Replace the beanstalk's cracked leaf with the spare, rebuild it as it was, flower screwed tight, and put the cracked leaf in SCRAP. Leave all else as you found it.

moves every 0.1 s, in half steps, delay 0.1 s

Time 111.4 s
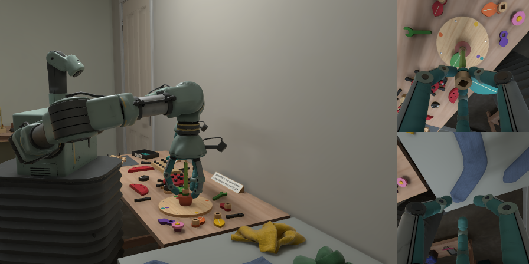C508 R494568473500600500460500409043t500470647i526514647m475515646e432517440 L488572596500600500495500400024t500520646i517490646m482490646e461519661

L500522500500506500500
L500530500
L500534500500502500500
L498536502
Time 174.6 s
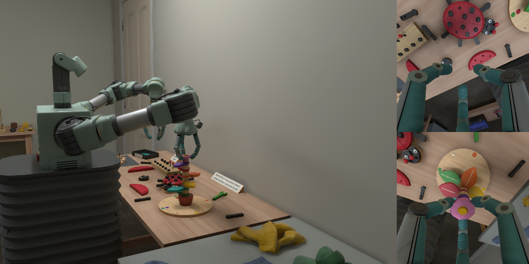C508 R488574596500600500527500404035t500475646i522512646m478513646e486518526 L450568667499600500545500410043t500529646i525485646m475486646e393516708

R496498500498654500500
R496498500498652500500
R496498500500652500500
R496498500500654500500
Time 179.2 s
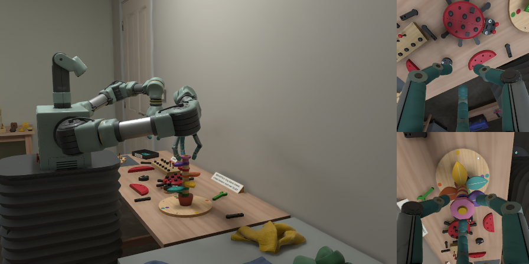C508 R488575596500600500400500503052t500466647i529517647m470517647e488526526 L449568667499600500545500410043t500529646i525485646m475486646e393516708

R498498498500348500500
R498496498500348500500
R498496500500346500500
R498496500500346500500
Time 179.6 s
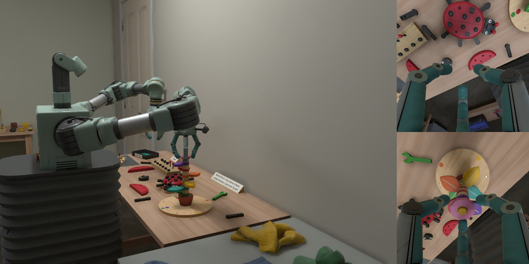C508 R488575596500600500422500437052t500466647i529517647m470517647e487523526 L449568667499600500545500410043t500529646i525485646m475486646e393516708

R498498500500346500500e496484504
R498498498500346500500
R498498498500348500500
R498496498500348500500
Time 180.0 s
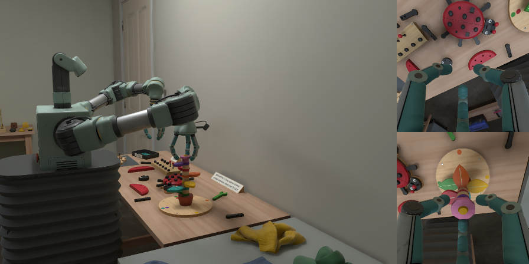C508 R488575596500600500493500400052t500466647i529517647m470517647e486519526 L449568667499600500545500410043t500529646i525485646m475486646e393516708

R498496498500348500500
R498498498500346500500
R498498498500346502500
R498498500500346502500
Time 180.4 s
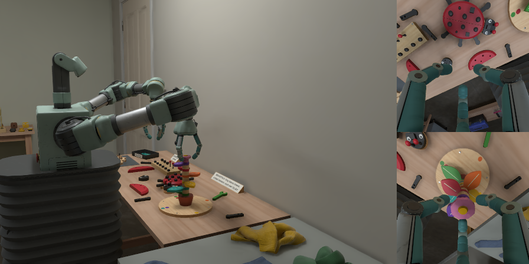C508 R488574596500600500568499426052t500466647i529517647m470517647e485516526 L449568667499600500545500410043t500529646i525485646m475486646e393516708

R498498500500346500500
R498496500502346500500
R496498498500346500500
R496498498500346500500
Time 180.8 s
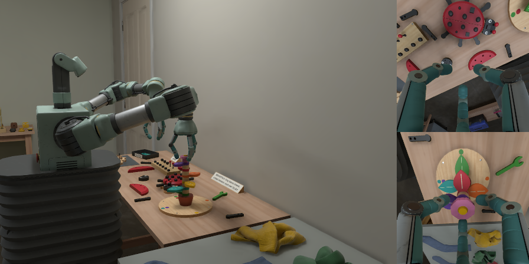C508 R488575596500600500600500509052t500466647i529517647m470517647e484513526 L449568668499600500545500410043t500529646i525485646m475486646e393516708

R496498498500354500500
R498498500500392500500
hold
R498496498500474500500
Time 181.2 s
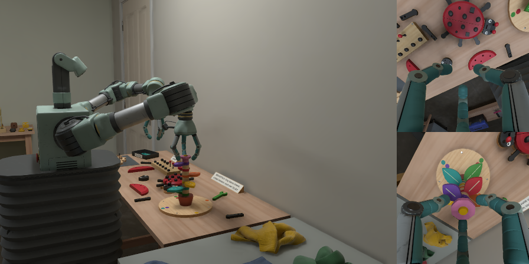C508 R488575596500600500572500569052t500466647i529517647m470517647e483511526 L449568667499600500545500410043t500529646i525485646m475486646e393516708

R498496498t500505500i497498500m504498500
Rt500511500i490494500m510494500
Rt500506498i493496498m508495497
Rt500502500i498499500m503499500
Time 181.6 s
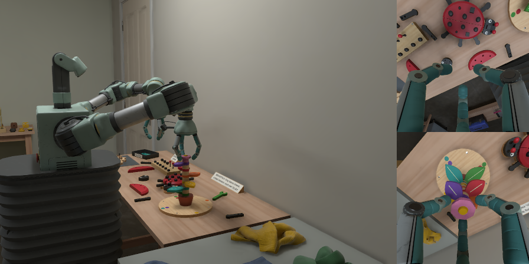C508 R488574596500600500564500577045t500470647i527516647m473515647e483511526 L449568667499600500545500410043t500529646i525485646m475486646e393516708

Rt500504499i497498499m505497498
Rt500512497i487492495m514492495
Rt500520492i477487488m524486488
Rt500523489i472484484m528484484
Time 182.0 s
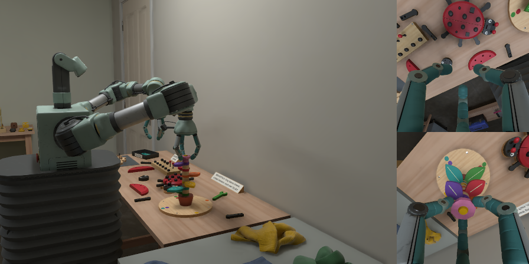C508 R488575596500600500564500577036t500475646i523513646m477513646e483511526 L449568667499600500545500410043t500529646i525485646m475486646e393516708

Rt500521490i474485486m526485485
Rt500519491i476486487m525486486
Rt500516493i480488490m521488489
Rt500512495i485491493m517490492
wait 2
R498498500500546500500m516491493
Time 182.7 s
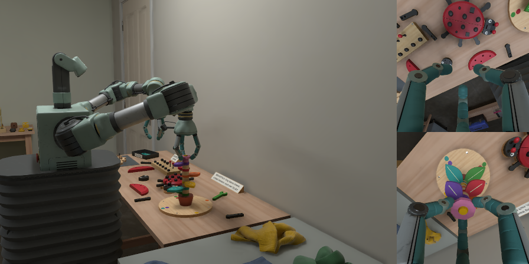C508 R488575596500600500564500577036t500475646i523513646m477513646e483511526 L449568667499600500545500410043t500529646i525485646m475486646e393516708

R498498500500590500500
R498498500500630500500
R498498500500646500500t500514495i484490493m518490492
R498498498500652500500t500516494i481489491m520489490
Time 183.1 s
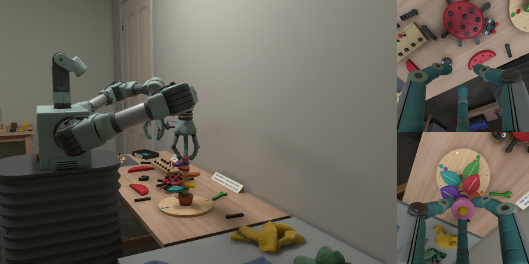C508 R488575596500600500595500532036t500475646i523513646m477513646e484512526 L449568667499600500545500410043t500529646i525485646m475486646e393516708

R498498498500654500500t500518493i479488490m522488489
R498498498500656500500t500518492i478487489m523487488
R498498498500656500500e510526503
R498498498500656498500i479488489
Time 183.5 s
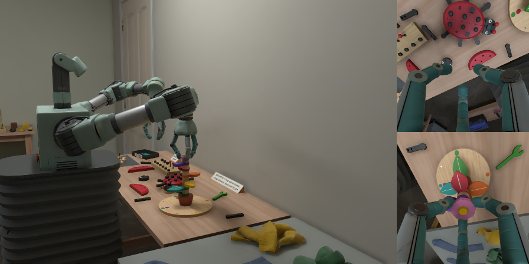C508 R488575596500600500593500462035t500475646i522513646m477513646e485514526 L449568668499600500545500410043t500529646i525485646m475486646e393516708

R498498498500656500500t500517493m522488489
R498498498500656500500
R498498498500656500500
R496498498500654500500i480488490m521488489
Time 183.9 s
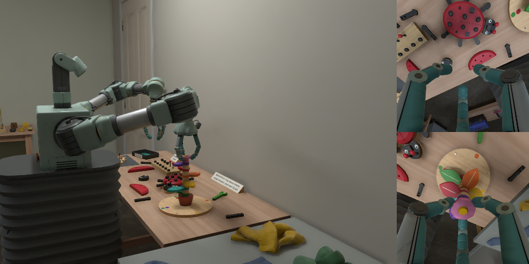C508 R488575596499600500535500406035t500475646i522513646m477513646e486518526 L449568668499600500545500410043t500529646i525485646m475486646e393516708

R496498498500654500500
R496498498500654500500
R496498498500656500500
R496498498498656500500
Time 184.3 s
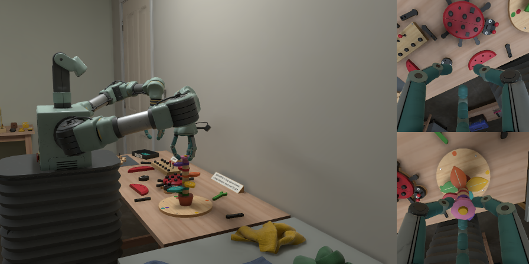C508 R488575596500600501446500416035t500475646i523513646m477513646e487522526 L450568668499600500545500410043t500529646i525485646m475486646e393516708

R496498498498656500500e509534509
R496498498500654500500
R496498498500654500500
R496498498500654500500
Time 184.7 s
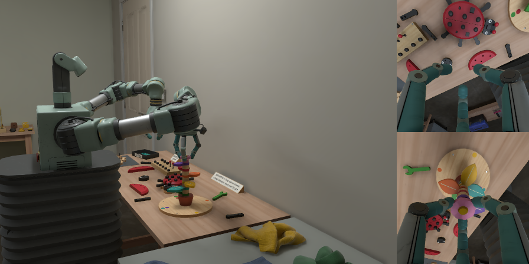C508 R488575596500600500404500473035t500475646i523513646m477513646e488525526 L450568668499600500545500410043t500529646i525485646m475486646e393516708

R496498498500656500500
R496498500500656500500
R496500500500656500500
R496500500500654500500
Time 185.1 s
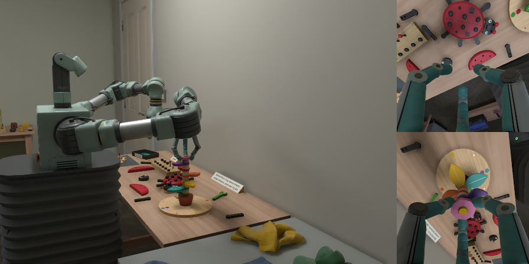C508 R488575596501600500421500561035t500475646i522513646m477513646e489531527 L449568667499600500545500410043t500529646i525485646m475486646e393516708

R496498500500650500500
R496498500500628500500
R496498500500602500500
R496498500500578500500
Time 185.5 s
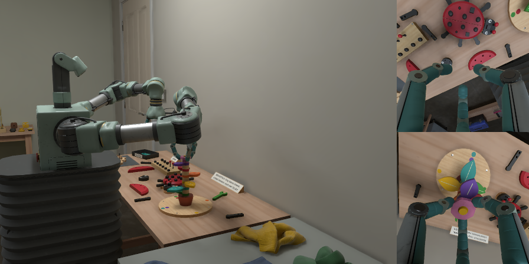C508 R488575596501600500474500597035t500475646i522513646m477513646e490535528 L450568667499600500545500410043t500529646i525485646m475486646e393516708

R496498500500568500500
R496498500500564500500
R496498500502562500500
R496498500502562500500
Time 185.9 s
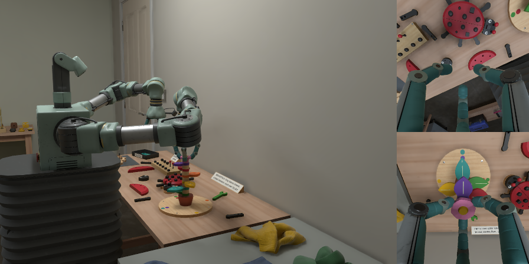C508 R488575596500600500512500599035t500475646i523512646m478514646e490537529 L450568667499600500545500410043t500529646i525485646m475486646e393516708

R496498500500562500500
R498498500500562500500i478492490m519485490
R498498500500562500500
R498498500500564500500t500516493i477497491m517482490
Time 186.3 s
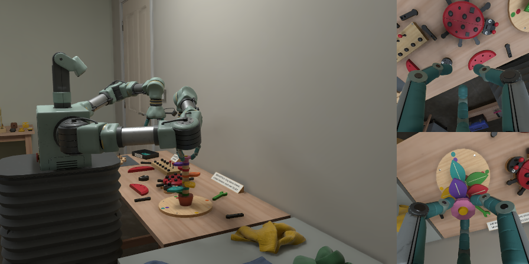C508 R488575596500600500543500590035t500475646i524508646m479517646e490539530 L449568667499600500545500410043t500529646i525485646m475486646e393516708

R498498500500562500500e500528514 Le504502498
R498498500500552500500t500515493i476499491m515480490
R498498500500540500500
R498498500500530500500i476499491m514479491
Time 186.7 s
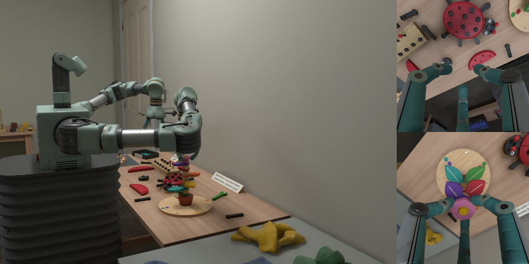C508 R488575596500600500568500573035t500476646i524509646m480516646e490542531 L449568667499600500545500410043t500529646i525485646m475486646e393516708

R498498500500524500500i476499491
R498498500500522500500m513478490
R498498500500494500500i476499491e500496500 Le504502498
hold
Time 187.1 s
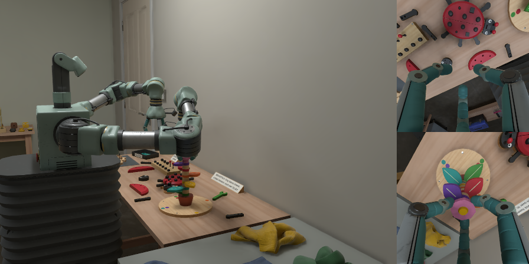C508 R488575596500600500576500565035t500475646i523510646m479516646e490546532 L449568667499600500545500410043t500529646i525485646m475486646e393516708

Ri476500491m514478490
R498498498
hold
Rt500508497i489497496m509491496
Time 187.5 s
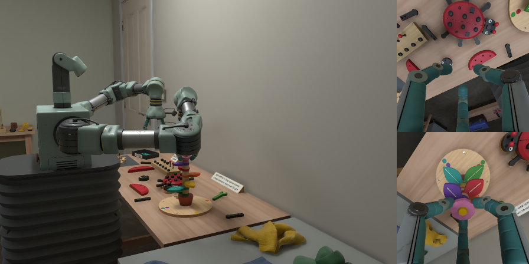C508 R488575596500600500572500570035t500475646i521514646m477514647e490544532 L449568668499600500545500410043t500529646i525485646m475486646e393516708

Rt500501500i501499500m501500500
Rt500499500i502499500m499501500
R498498498t500497500i502501500m498501500
Rt500496500i503501500m497501500
Rt500493500i505503500m494502500
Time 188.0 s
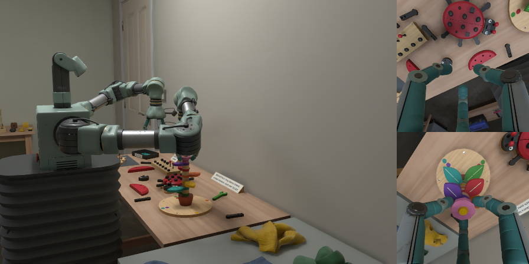C508 R488575596500600500572500569041t500472646i524514646m475515647e490544532 L449568667499600500545500410043t500529646i525485646m475486646e393516708

Ri506503500
Ri504503500
Ri502501500
hold
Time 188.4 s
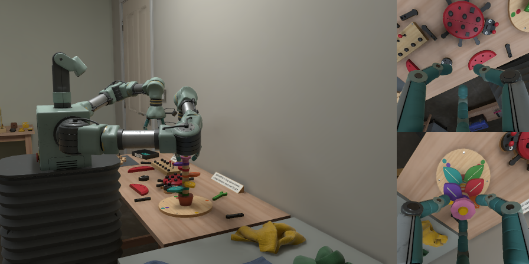C508 R488575596500600500572500569052t500466646i530517646m470517647e490544532 L449568667499600500545500410043t500529646i525485646m475486646e393516708

R498488498
R498470498
R497444492500496500500
R494422479500486500500
R493410457500478500500e490416461
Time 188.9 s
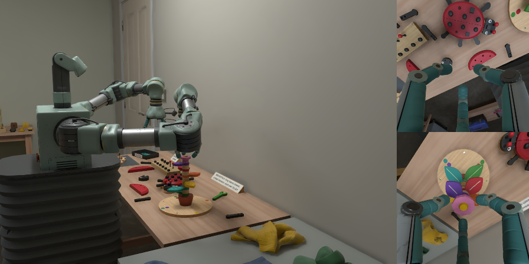C508 R488571596500600500572500570052t500466646i530517646m470517647e490542532 L450568667499600500545500410043t500529646i525485646m475486646e393516708

R490412428500472500500e487422434
R487422402500468500500
R485438386500468500500
R485454386500466500500
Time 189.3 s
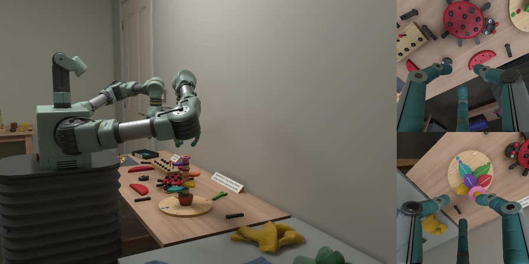C508 R487558585500600500561500579052t500466646i530517646m470517647e489530524 L449567668499600500545500410043t500529646i525485646m475486646e393516708

R487468402500466500500
R490480428500472500500
R493488459
hold
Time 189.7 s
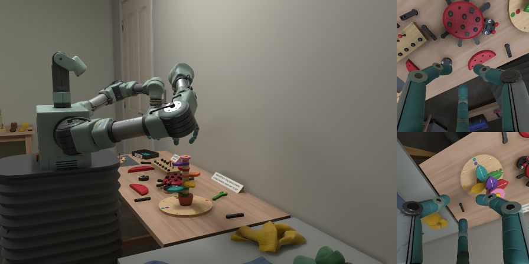C508 R485553570500600500547500589052t500466646i530517646m470517647e485525508 L449567667499600500545500410043t500529646i525485646m475486646e393516708

hold
hold
hold
hold
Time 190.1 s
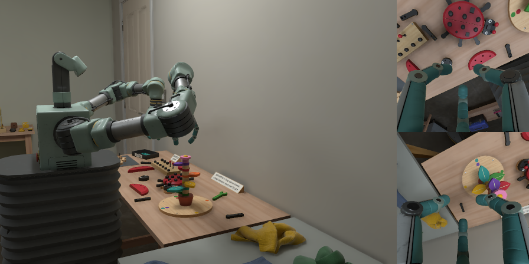C508 R485553569500600500545500589052t500466646i530517646m470517647e484524506 L450568667499600500545500410043t500529646i525485646m475486646e393516708

hold
hold
hold
hold
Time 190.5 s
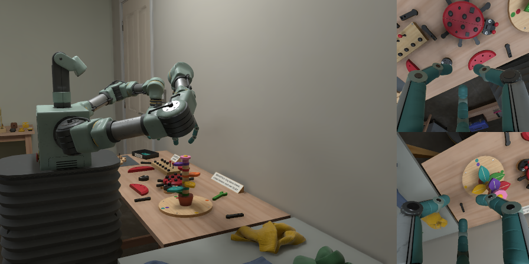C508 R485553569500600500545500589052t500466646i530517646m470517647e484524506 L449568667499600500545500410043t500529646i525485646m475486646e393516708

done
